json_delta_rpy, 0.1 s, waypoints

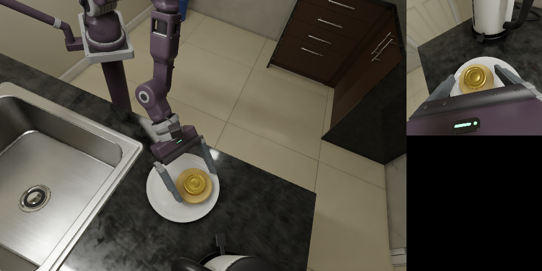R 666 125 51, 68 26 -69, 35 -94 0, 110. Camera 857 -11 612, -48 31 -82, 36 92 14

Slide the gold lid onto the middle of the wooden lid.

{"arm": {"position": {"x": -2.8, "y": -0.7, "z": -11.6}, "rotation": {"roll": 0.0, "pitch": 0.1, "yaw": -0.1}}}
